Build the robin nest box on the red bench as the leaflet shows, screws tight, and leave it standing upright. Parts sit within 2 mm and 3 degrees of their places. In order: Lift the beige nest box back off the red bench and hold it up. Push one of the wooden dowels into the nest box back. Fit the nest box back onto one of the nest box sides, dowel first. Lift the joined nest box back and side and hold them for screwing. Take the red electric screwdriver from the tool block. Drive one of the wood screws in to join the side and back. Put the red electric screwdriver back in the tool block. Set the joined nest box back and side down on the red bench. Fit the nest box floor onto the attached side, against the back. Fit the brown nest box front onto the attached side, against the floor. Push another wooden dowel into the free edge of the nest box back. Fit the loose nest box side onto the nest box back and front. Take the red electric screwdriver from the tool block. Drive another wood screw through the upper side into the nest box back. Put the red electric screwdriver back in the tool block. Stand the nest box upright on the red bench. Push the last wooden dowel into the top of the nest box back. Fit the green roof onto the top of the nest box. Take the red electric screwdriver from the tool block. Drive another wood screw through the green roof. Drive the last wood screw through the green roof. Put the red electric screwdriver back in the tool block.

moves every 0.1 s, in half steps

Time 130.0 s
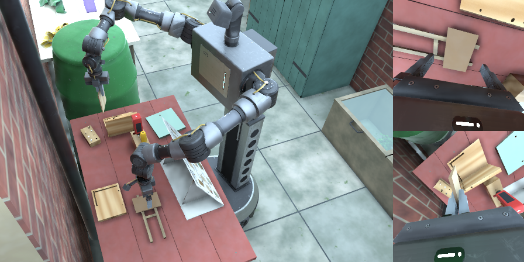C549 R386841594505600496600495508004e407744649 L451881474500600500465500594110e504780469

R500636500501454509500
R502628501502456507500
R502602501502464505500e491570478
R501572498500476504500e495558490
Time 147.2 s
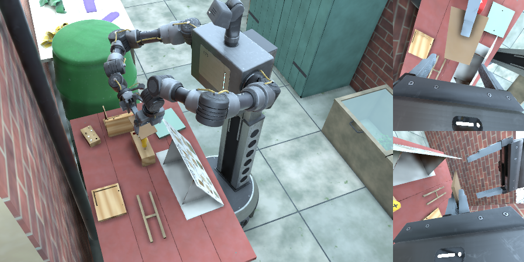C549 R444811530553533422503407463004e407791648 L454806515485597521581500559100e516727468

R439468584563532462500
R438468588566536460500e497422554
R438468586566542460500e501422549
R438470586563546462500
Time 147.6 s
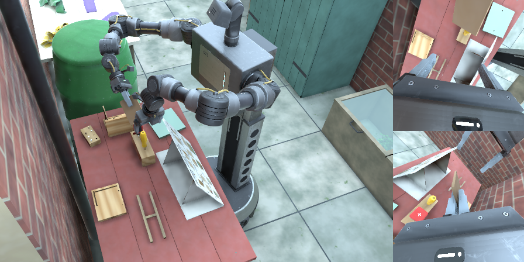C549 R431805547546552428467435431004e407776659 L454806515485597521581500559100e516727468

R438474586563548463500
R439486584560552465500
R446516578559556468500
R451548569555560471500
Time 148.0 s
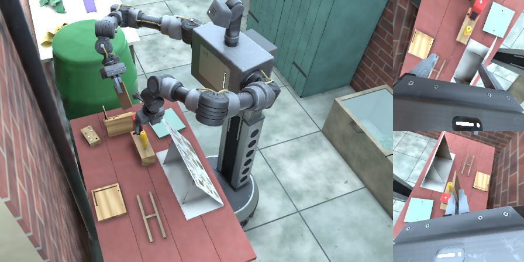C549 R419803564536570439430478433004e408767666 L454806515485597521581500559100e516727468

R456574561555562473500
R457588559552564474500
R458594557551566478500e500498500
R459596559547570481500e500494504
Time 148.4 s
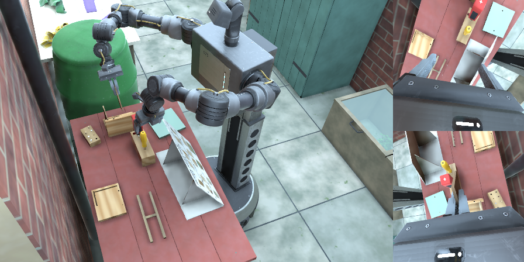C549 R410820576526584453406512469004e409767667 L454806515485597521581500559100e516727468

R459592559544572484500e501490503
R461590558543572488500e496500494
R461590558542574490500e496500488
R460590558539576493500e492508486
